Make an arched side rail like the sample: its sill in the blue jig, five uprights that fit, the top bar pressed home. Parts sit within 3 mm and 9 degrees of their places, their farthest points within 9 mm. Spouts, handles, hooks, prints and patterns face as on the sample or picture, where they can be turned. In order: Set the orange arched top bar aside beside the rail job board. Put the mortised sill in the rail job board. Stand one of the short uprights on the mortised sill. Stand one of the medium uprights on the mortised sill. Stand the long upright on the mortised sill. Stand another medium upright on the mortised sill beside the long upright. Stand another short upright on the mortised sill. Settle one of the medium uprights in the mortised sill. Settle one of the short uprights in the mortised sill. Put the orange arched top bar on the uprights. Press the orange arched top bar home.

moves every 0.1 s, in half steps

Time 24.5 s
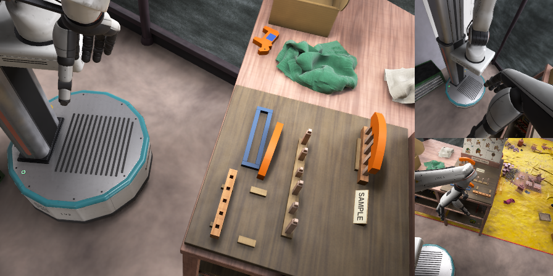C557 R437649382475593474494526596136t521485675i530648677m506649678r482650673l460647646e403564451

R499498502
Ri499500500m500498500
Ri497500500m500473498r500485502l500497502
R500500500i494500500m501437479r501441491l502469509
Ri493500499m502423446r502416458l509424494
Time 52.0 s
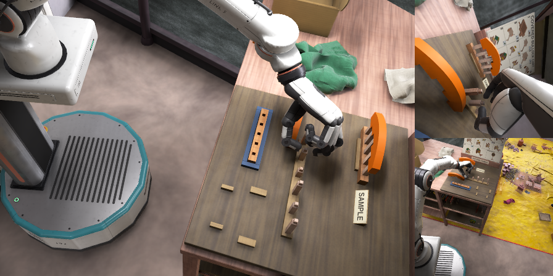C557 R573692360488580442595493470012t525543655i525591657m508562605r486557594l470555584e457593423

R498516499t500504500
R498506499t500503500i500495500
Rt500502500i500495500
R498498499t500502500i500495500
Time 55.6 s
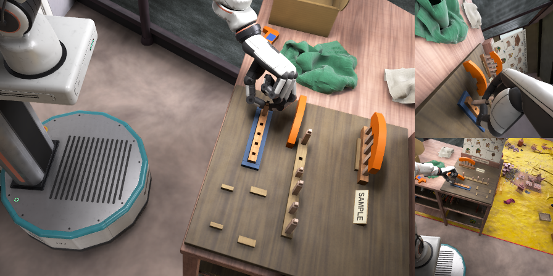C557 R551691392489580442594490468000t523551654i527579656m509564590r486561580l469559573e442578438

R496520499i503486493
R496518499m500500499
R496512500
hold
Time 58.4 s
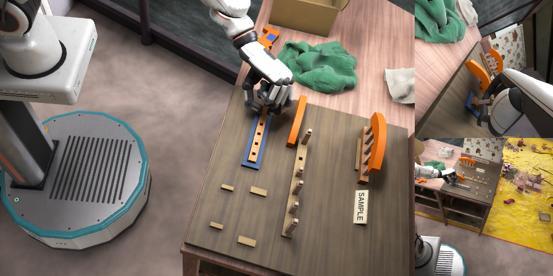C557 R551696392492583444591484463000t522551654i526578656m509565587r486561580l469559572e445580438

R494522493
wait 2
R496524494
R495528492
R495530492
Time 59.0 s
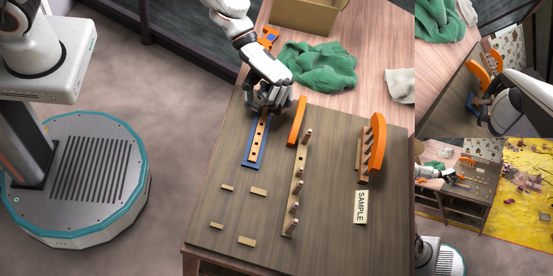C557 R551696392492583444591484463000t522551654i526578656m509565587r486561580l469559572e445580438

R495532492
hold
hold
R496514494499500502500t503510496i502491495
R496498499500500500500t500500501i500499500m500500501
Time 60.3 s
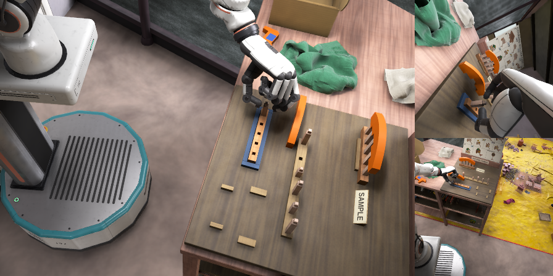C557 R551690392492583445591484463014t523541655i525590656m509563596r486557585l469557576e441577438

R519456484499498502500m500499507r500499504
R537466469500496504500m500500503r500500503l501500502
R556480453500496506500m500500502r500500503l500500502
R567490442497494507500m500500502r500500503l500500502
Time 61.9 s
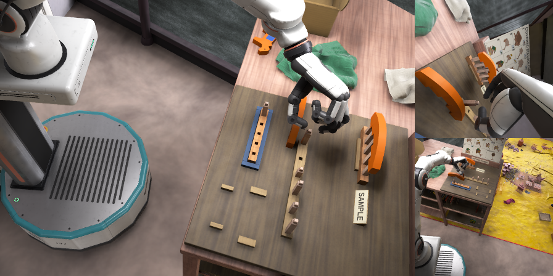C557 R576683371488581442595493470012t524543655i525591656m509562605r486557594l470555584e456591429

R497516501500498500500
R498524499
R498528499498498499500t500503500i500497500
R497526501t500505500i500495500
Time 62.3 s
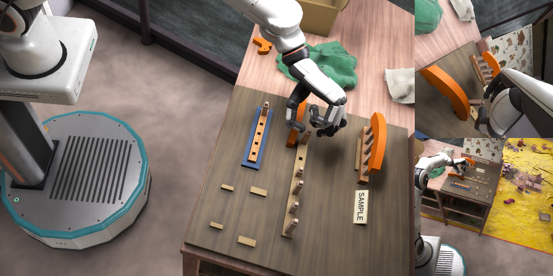C557 R576689371488580441595493471011t524543655i525590656m508562605r486557594l470555584e457593428

R497518501501498498500
R497508501501498498500t500503500i500495500
Rt500502500i500495500
Rt500502500i501495500
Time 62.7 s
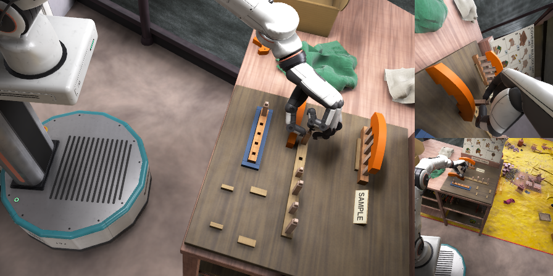C557 R576691372490580441596492472004t524548655i525585657m508562605r486557594l470555585e458593428

Rt500503500i501494500
Rt500503500i501494500
Rt500504500i500494500
Rt501501499i500498498m500500499r500500499
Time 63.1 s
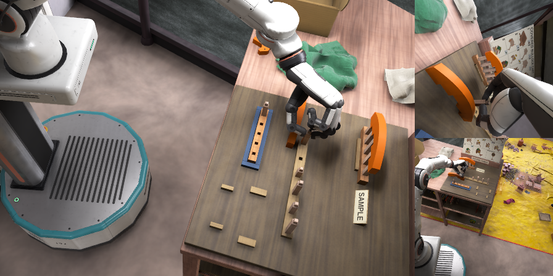C557 R576691372490580441596492472000t524550655i526580658m508562605r486557594l470555585e458593428

R498490499t501504497i501496496m500500496r500501496l500501497
R498480499t501507496i501493495m500500495r500500496l501500496
R496460500m500500495r500500496l501501496
R492446503i501493497m500500496r500500496l501501496
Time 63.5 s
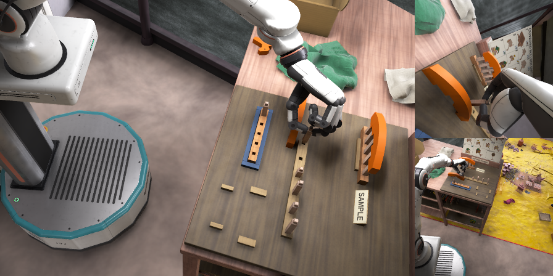C557 R576687372490580441596492472000t524550654i526580656m509562600r486557590l470556581e456591429

R480440507m500500496r500500496
R465450514m500500496r499501496l500501497
R446470524500502500500m500500496r499501496l500501497
R430490531500504500500m500500496r500501496l500501497
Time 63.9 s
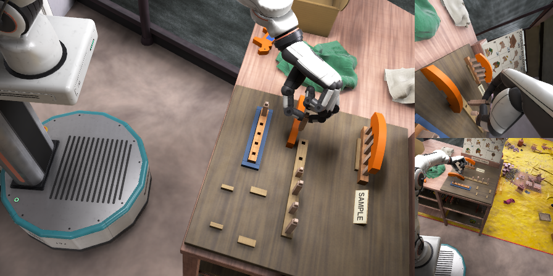C557 R569677375490580441596491472000t524550654i526579656m509562595r486557585l470557577e448583431

R420510536500504500500m500500496r500501496l500501497
R418520535500504500500m500501496l500501497
R428526530
R445528522m500502498r499502498
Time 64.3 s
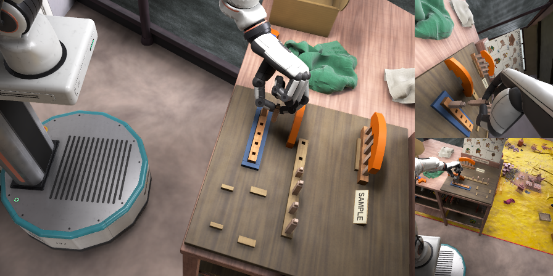C557 R553681383491580441595490471000t524550654i526579656m509563590r486558581l469559573e438575434

R468526511
R485520505
R495512502
R496504500500502500500
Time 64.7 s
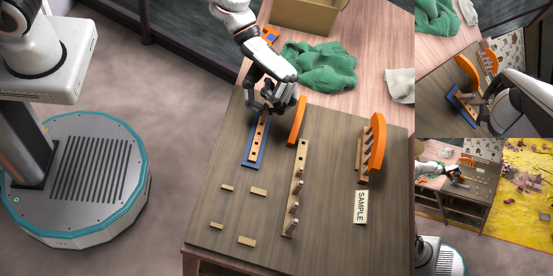C557 R549685384490580441595490470000t524550654i526579656m509564589r486560580l469559573e438575435

hold
hold
R498500499499502502500
R497504501
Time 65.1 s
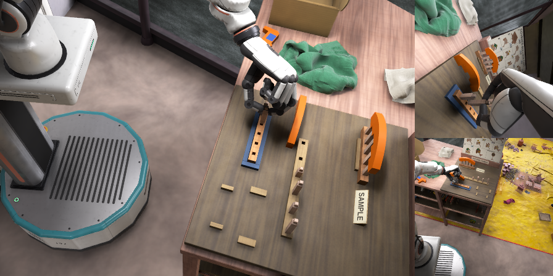C557 R549685384489580441595491469000t524550654i526579656m509564589r486560580l469559573e438575435

R497508501499502502500
R498508499
R498506499
R496504499
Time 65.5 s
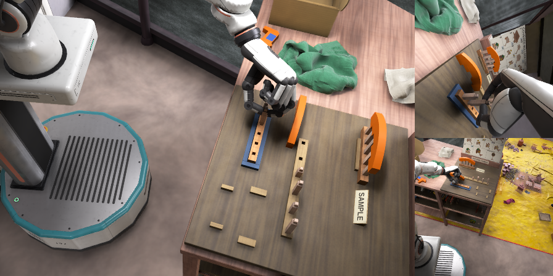C557 R549687385487580441594491468000t524551654i526579656m509564589r486560580l469559573e440576435

hold
hold
hold
R498508499500502500500t502512495i502489494m500499501r500501500
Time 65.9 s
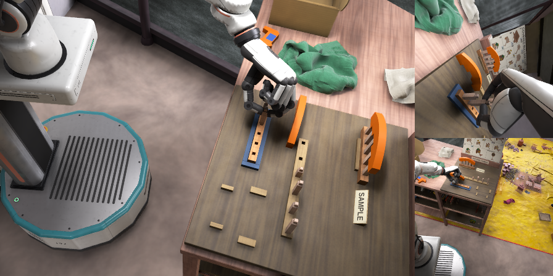C557 R549687385488580441594491468000t524551654i526580656m509564589r486560580l469559573e440576435

R496516499500504500500t503518492i503483491
R496524499500504500500i503483491
R494530498502506501500i504483491
R494528498501506503500m500501499
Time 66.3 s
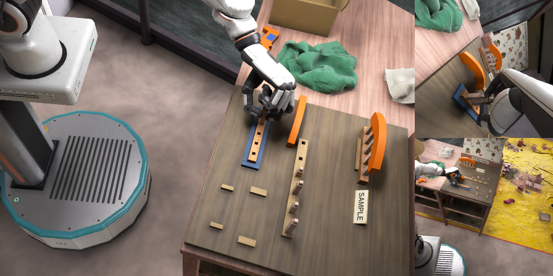C557 R549692385485581443593491464000t523552653i526579656m509563590r486560580l469559573e442578435

R494526498r500501499
R493528497499502502500
R491534495
R491540495499500504500
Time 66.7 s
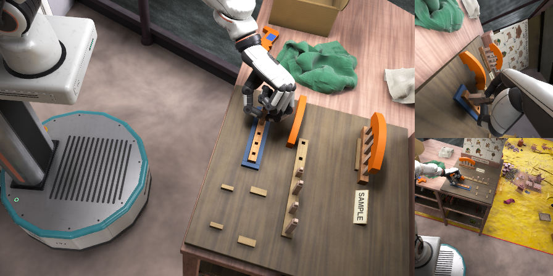C557 R549692385485581443593491463000t522551653i526579655m509565587r486561580l469559573e444579435

R490544492
hold
hold
R489542489506502502500
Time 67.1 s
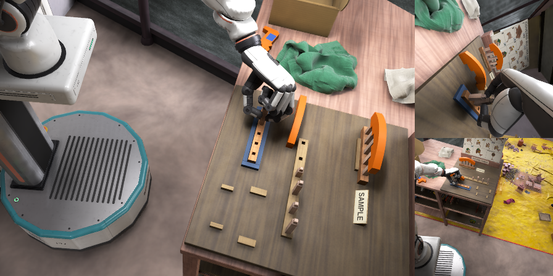C557 R549693385485582444593491463000t522551653i526578655m509566586r486561580l469559573e444579435

R488544487516504498500
R487544484521506495500
R487542484521504495500
R489538489513502499500
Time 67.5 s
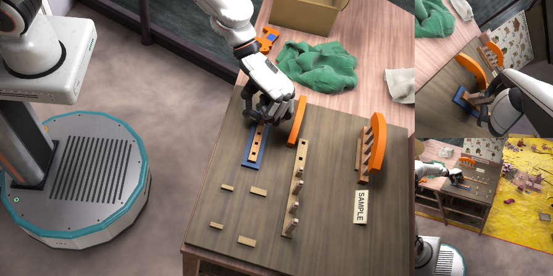C557 R549694383489590459591492460000t522551653i527578654m509566586r486561580l469559573e441577432

hold
hold
hold
R494516498499500504500t503514495i502488495m500499502
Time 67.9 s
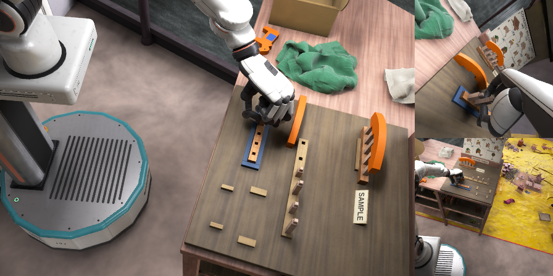C557 R549695383490591460591493459000t522551653i527578654m509565587r486561580l469559573e440577431

R496500499502500501500t501505498i501496498m500500501
R499496497t500499500i500500499
R497492497t500499499i500501499
R498484499t500498499i500501499
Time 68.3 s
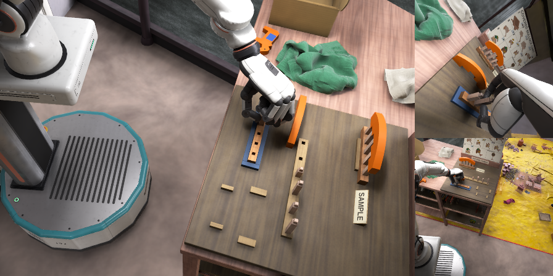C557 R549694383489592461591493459002t522548653i526580654m509565587r486561580l469559573e439576431

R497478501t500498500i500502500
R497474501t501494502i499508501m500499504r500499502l500499502
R498472499t501493501i498511501m500499508r500495505l501496504
R499468497t502496501i499508502m500496511r500497508l501497508
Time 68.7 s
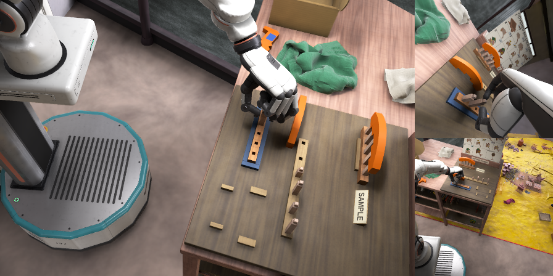C557 R549688383490591461591493459013t523542654i525589655m509564593r486557583l469556576e437575431

R499464491t501500500m500498511r500499505l501499505
R503466471497498501500t501501500i500501501m500499509r500500504l501500503
R505474446495498502500m500500506r500500503l501500502
R509486420492498503500m500500503l501499503
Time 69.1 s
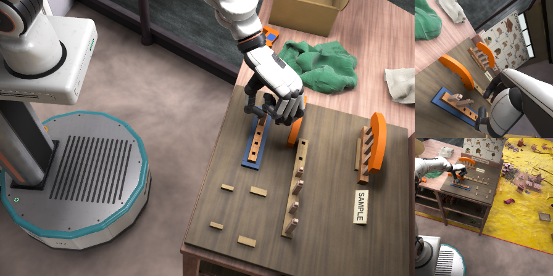C557 R550682375489590458592493460012t524542654i525591657m509562604r486557589l470555581e435574430

R513492404490498503500r500500503
R513494398490496503500m500500501r500500503l500500503
R512494395490496503500r500500503
R513492394489496502500
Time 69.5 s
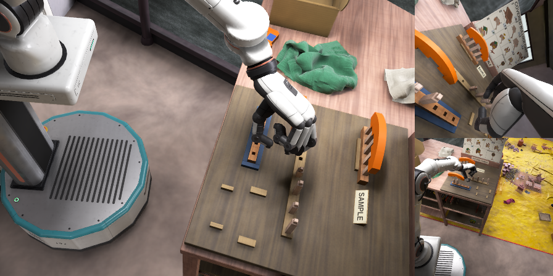C557 R552681352487587452593494463012t524542654i525591657m509561605r486557593l470555584e440578422

R515492394489496502500
R515494394489494502500r500500501
R515494394489494502500
R513494398489496502500
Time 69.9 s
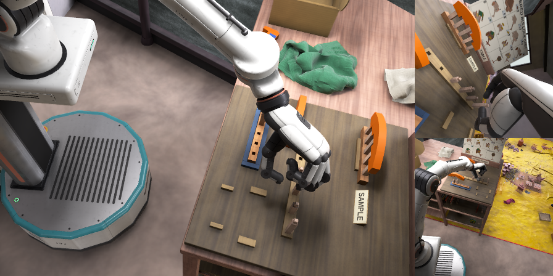C557 R555679329485582445594495466012t524542654i525591657m509561605r486557594l470555584e445585413

R514496402489496502500
R511498421489496500500
R506500440492498499500
R504504467494498500500
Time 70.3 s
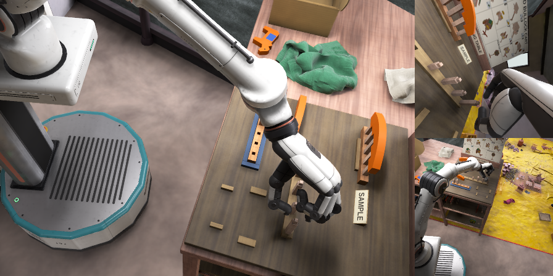C557 R557679314485579441595494468012t524542654i525591657m509561605r486557594l470555584e449592406

R502508484
hold
R499500502
hold
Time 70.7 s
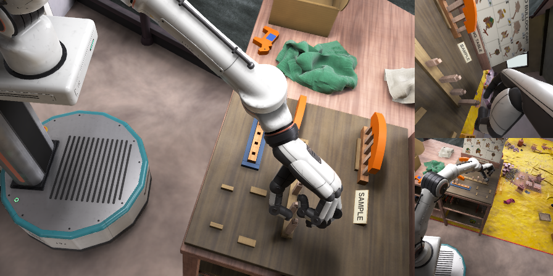C557 R558681312485578440595494469012t524542654i525591657m509561605r486557594l470555584e450593405

hold
hold
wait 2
R499498504
hold
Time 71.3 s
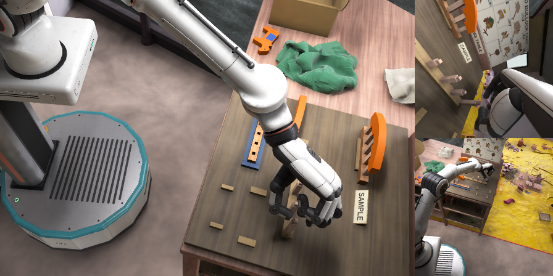C557 R558681312485578440595494469012t524542654i525591657m509561605r486557594l470555584e450593405

hold
hold
R497504501
R497512501
R496522499499498497500
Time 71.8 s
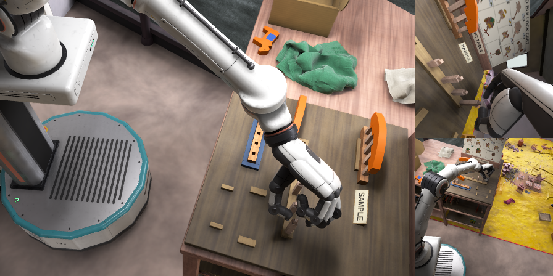C557 R558682312485578440595494469012t524542654i525591657m509561605r486557594l470555584e450593405

R496526499t500503500i500497500
R496524499t500505500i500495500
R497516501500498500500i500495500
R499506502i500495500
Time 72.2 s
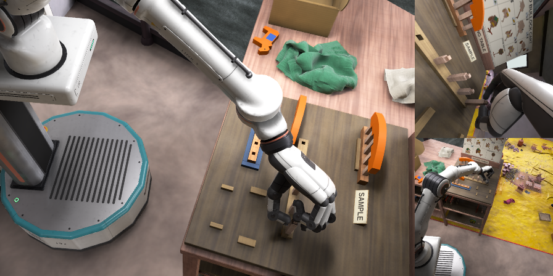C557 R557688311487578439595493470006t524547654i525587657m509561605r486557594l470555584e451595404

Rt500502500i501495500
Rt500502500i501494499
R497498501t500503500i501494499
Rt500503500i500495500
